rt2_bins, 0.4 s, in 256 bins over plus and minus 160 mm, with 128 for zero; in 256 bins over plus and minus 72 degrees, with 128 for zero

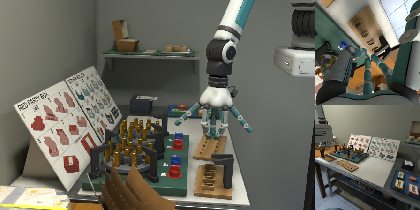R 422 352 171, 4 3 -100, 4 100 3, 18, tips 0 -17 147, 113 -37 129, 10 14 147, -10 14 147, -113 -37 129. Base. Camera 497 1464 525, 9 -97 -24, -100 -9 2

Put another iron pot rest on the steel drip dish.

0 101 179 121 125 127 172 227 128 128 128 128 128 128 128 128 128 128 128 128 128 128 128 128 128 128
